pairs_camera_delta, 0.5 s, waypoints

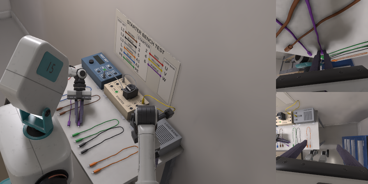R 27 206 1111, 1 53 85, 37 79 -50, 128. L -323 158 1680, 0 99 -10, 99 1 12, 13. Base. Camera 1309, 10 -73 -68

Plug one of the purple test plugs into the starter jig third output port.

L: position x=+14 y=-64 z=-53 rotation rx=+27.0 ry=+12.3 rz=+10.0 grip=-13 | base forward=+0 left=+0 turn_left=+0.0
